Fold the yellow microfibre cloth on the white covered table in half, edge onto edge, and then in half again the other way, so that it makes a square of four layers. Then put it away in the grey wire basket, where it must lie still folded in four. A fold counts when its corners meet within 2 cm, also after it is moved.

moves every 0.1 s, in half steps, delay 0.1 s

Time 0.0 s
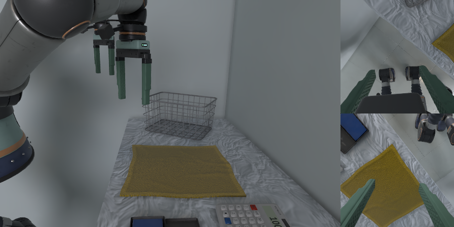C515 R478531399500600501424500565080e465485330 L436523487501600500577500436080e366476487

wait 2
R502502498502502500500
R506504499504506502500
R512508497506510503500
R516510498508512503500e500518486
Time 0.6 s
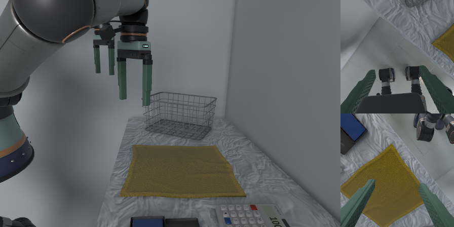C515 R479531399499600503427497568080e466487329 L436523487501600500577500436080e366476487

R521514496511514505500e498522482
R523520496513518508500e502534482
R524524501513520508500e504540482
R526530503515522510500e506548485
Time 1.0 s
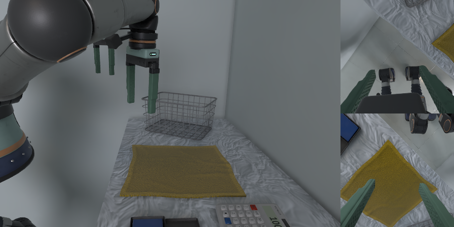C515 R484536399495599513436487576080e466494325 L436523487501600500577500436080e366476487

R525534507517522510500e508554487
R524540515517522512500e511558493
R522546523517520514500e514564500
R521552532516520516500e517568506
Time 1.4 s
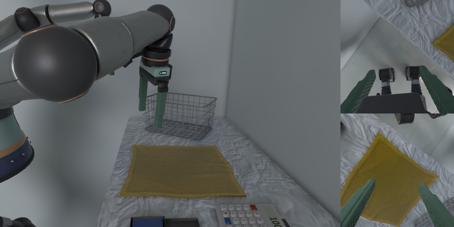C515 R490544402488596527452471582080e469507323 L436523487501600500577500436080e366476487

R513554544514518516500
R508556557514514516500e523568527
R500554568512510515500e526564539
R493552580510508515500e527556549
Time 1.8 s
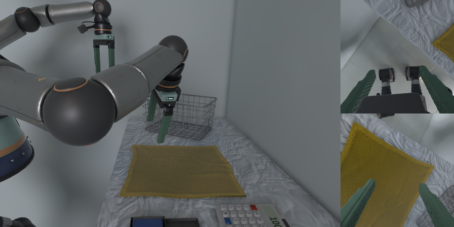C515 R491557414480590538465457583080e473522329 L436523487501600500577500436080e365475487

R484548589509504513500e528550559
R473544596505502511500e527542567
R467538597501500510500e526530573
R459534594497498508500e525518579
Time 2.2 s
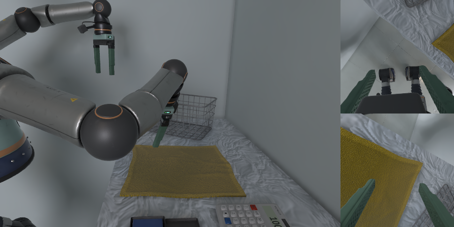C515 R486566434472587542471451582080e479532344 L436523487501600500577500436080e366476487

R454528587493500507500e523504581
R451524577487502505500e519494579
R452520565483502504500e516484576
R458518552480504502500e512476572
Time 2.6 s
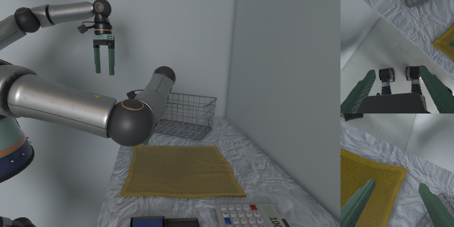C515 R475572452468589534473458587080e483531362 L436523487501600500577500436080e366476487

R465516540478508498500e509468567
R472514531479510494500e505462561
R481512524477510491500e502458557
R488508519479512490500e498460550
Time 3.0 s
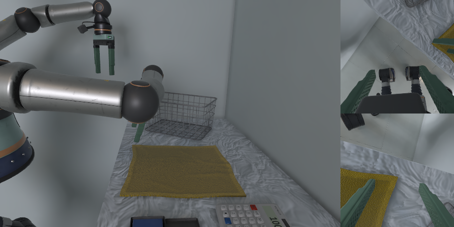C515 R469575459474594520478474594080e484523376 L436523487501600500577500436080e366476487

R496506514481514488500e497456546
R505504509481512486500e493456542 Le498502500
R511500505484512484500e492456537
R514496504486512482500e490458531
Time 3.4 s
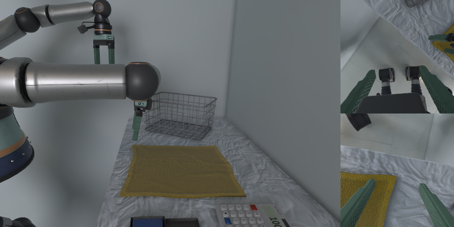C515 R470576461485599508486490598080e483513385 L436523487501600500577500436080e366476487

R516496502490512485500e491464525
R516496502491510487500e491470523
R514496502493510487500e492474517
R512496499495508489500e494484513
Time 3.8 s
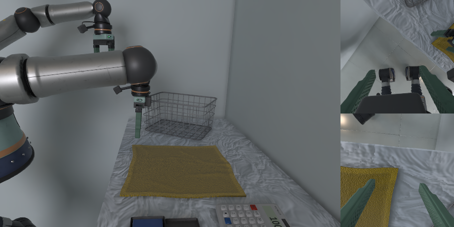C515 R473575462497600502494498600080e481507390 L436523487501600500577500436080e366476487

R510496499497504494500e495486508
R506498501498502498500e497492506
hold
hold
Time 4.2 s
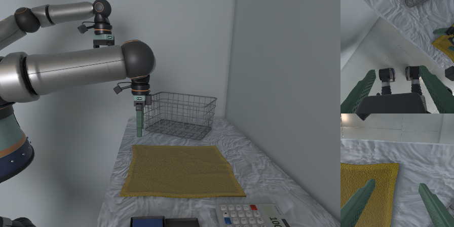C515 R474574462500600500496500600080e481505391 L436523487501600500577500436080e366475487

hold
hold
R500504498500502500493
R500512498500504500481
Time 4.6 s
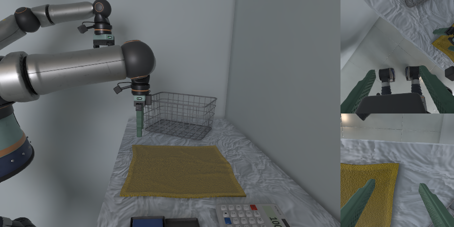C515 R474574462500600500496500600080e481505391 L436523487501600500577500436080e365476487

R500520500500506500500
R498522500500506500477
R498524500500506500500
R500526500500506500484
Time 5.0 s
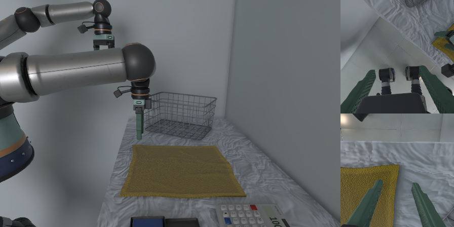C515 R474579462500600500501500600048e481507391 L436523487501600500577500436080e365475487

R500524500500506500500
R500522500500506500496
R500522500500504500500
R500524500
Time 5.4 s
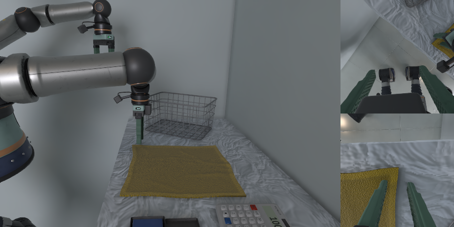C515 R474584462499600500505500600036e481509392 L436523487501600500577500436080e366475487

R500526500
R500524500
R500514500
hold
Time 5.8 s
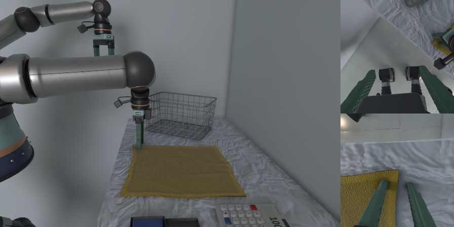C515 R474587462500600500505500600036e481511393 L436523487501600500577500436080e366475487

R500514500500500500500
hold
R500512498500500500490
R501510494
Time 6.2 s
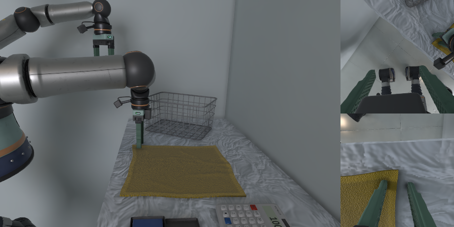C515 R474588462500600499505501600035e481511393 L436523487501600500577500436080e365476487

R499510492502500500482
R499508492
R499510492502500500490
R499510488
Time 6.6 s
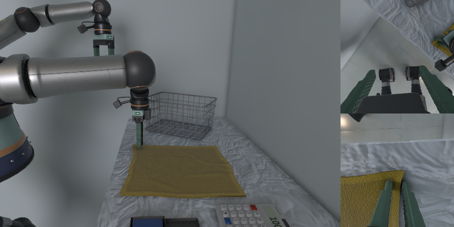C515 R474587459500600499505501600009e481511391 L436523487501600500577500436080e365476487

R499510490502500500495
R499510490
R499510492
hold
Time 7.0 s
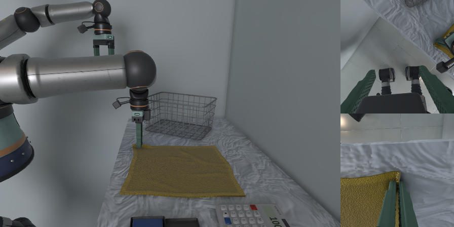C515 R474587459500600501505499600004e482511389 L436523487501600500577500436080e365476487

hold
R500492486
R501472474
R502448466500500500490
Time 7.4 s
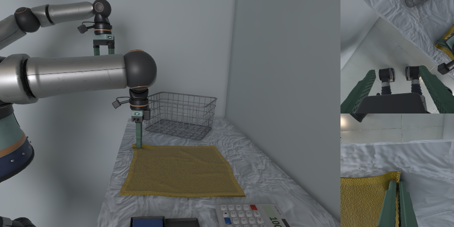C515 R474585456500600500505500600004e483509386 L436523487501600500577500436080e366476487

R503432458
R502434442508500501500
R504442430516500502500
R505448422520500502500
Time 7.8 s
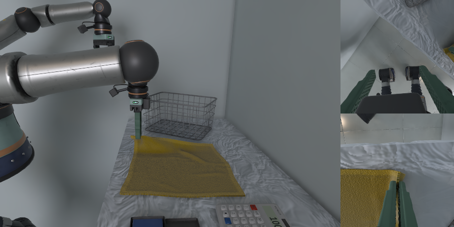C515 R475571443500600507505493600004e484505369 L436523487501600500577500436080e366476487

R503456418522500502500
R504468414522498502500
R506484410522496500500
R506502410522492498500
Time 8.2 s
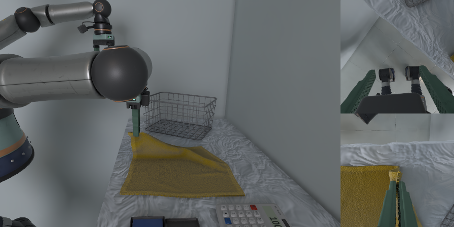C515 R476564424499597524504476597004e478511339 L436523487501600500577500436080e366476487

R504518410522490498500
R504528408522488498500e404560383
R506530412520490498500e397560400
R505538422516494500500e402550425
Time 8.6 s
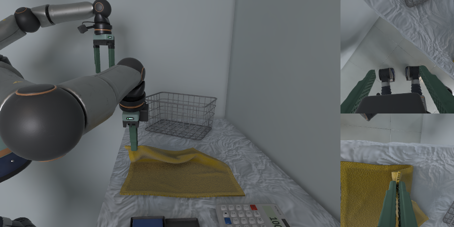C515 R478569405498592540496460591003e459523313 L436523487501600500577500436080e366476487

R504544432510496499500e415536446
R504538448504498500500
R502528466502500500500
R500516482
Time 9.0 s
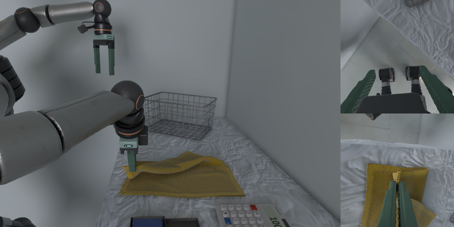C515 R478577393497589545494455589003e445529304 L436523487501600500577500436080e366476487

R501506494
hold
hold
hold
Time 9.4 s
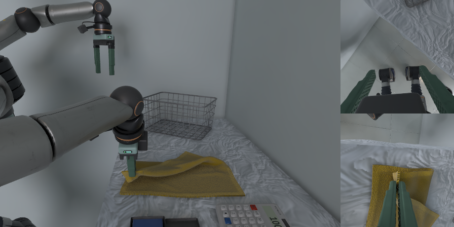C515 R478578392497589545494455589003e444529304 L436523487501600500577500436080e366476487

R501510492502500500500
R502522482504500500500
R502524478504500500500
R502522482
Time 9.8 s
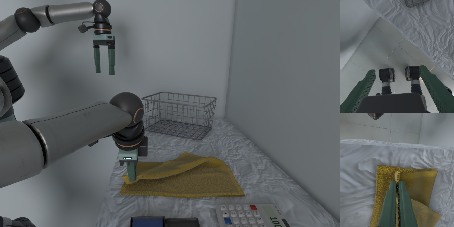C515 R479581389497589546494454588003e440529302 L436523487501600500577500436080e366476487

R501514490
R500504496
hold
hold
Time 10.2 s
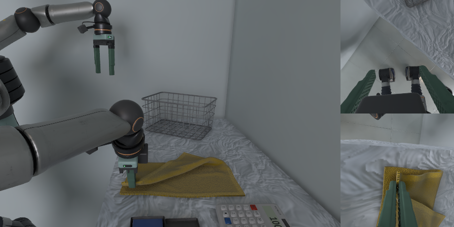C515 R479583388497589546494454588003e439530302 L436523487501600500577500436080e366476487

hold
R500500500502500500535
hold
hold
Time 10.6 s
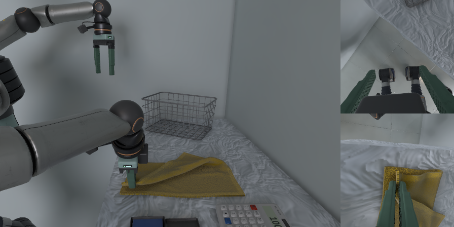C515 R479583388497588547494453588014e439530301 L436523487501600500577500436080e366476487

hold
hold
hold
hold
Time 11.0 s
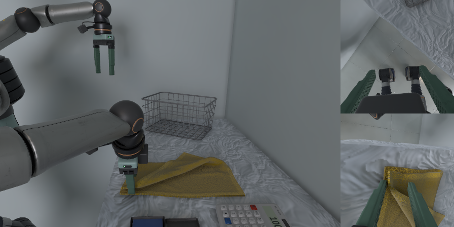C515 R479583388497588547494453588038e439530301 L436523487501600500577500436080e366476487

hold
Re498512502
Re495532506
Re493540507
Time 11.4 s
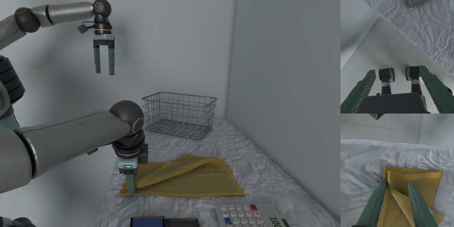C515 R479583388497588547494453588038e438533302 L436523487501600500577500436080e366476487

Re495544511
Re494546513
Re494546515
Re494546517
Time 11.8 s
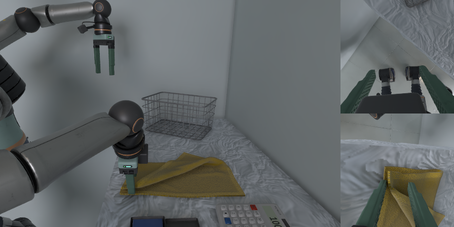C515 R479583388497588547495453588038e437543304 L436523487501600500577500436080e366476487

R502494498e496540516
R501480492e499520510
R501466488498500500500e504502502
R505456491496498498500e516490502
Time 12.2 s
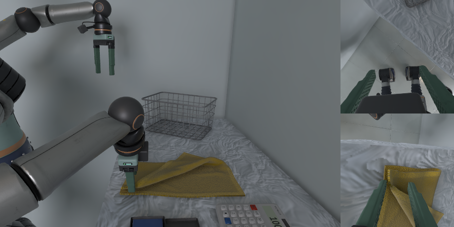C515 R479579386497588547495453588038e436548307 L436523487501600500577500436080e366476487

R512456501494492497500
R520470522486482496500
R527482543477474493500
R534488560469468490500
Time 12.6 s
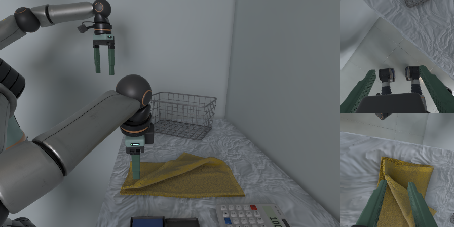C515 R483572391495593537482463591038e451538310 L436523487501600500577500436080e366476487

R539488569467464488500
R543488569467462488500
R545490569467462488500
R544496573471462489500e567416620
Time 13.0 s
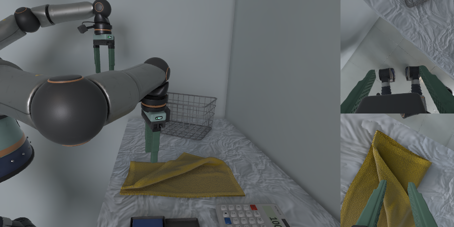C515 R492569406497599510454489588038e475511331 L436523487501600500577500436080e366476487

R542502573479462492500
R544512575491460495500
R547520580498458498500
R547526580500458498500
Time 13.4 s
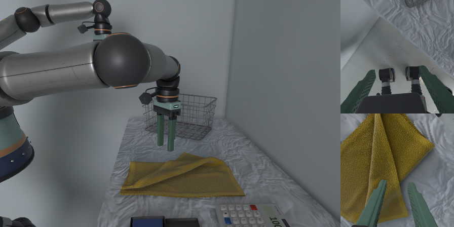C515 R502572423499600499430500572038e482503355 L436523487501600500577500436080e365476487

R546526578502458498500
R541526569502462498500
R534522558502468500500
R522512539502480500500
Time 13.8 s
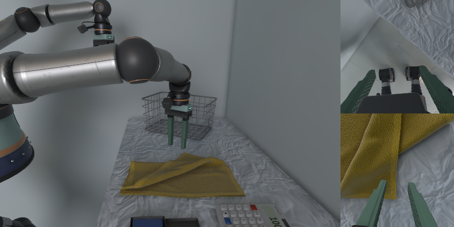C515 R510577438499600500413500549038e484505373 L436523487501600500577500436080e366476487

R512506517500490498500e500512518
R503502512500494498500e504534504
R498504516502494498500e506562499
R505504509e504576496 Le500500500
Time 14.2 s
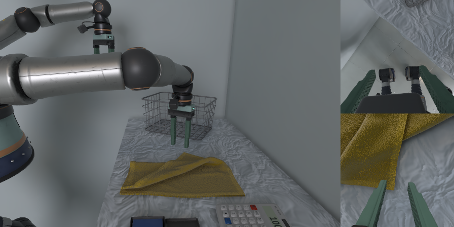C515 R511578442500600500410500543038e485513376 L436523487501600500577500436080e366475487

R508502497500502498500e500554496
R507500495e500524498
hold
hold
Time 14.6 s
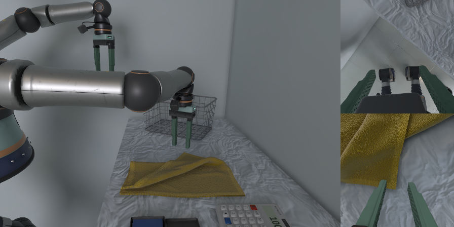C515 R512579441501600500410501544038e485520375 L436523487501600500577500436080e366476487

hold
hold
R502506502500504500500
R506514505500510502500
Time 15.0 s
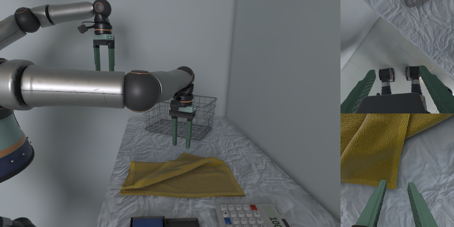C515 R513579442501600500411501545038e485520376 L436523487501600500577500436080e366476487

R506524505500516502500
R506526505500520500500
R504526502500516500500
R502524500500510500500
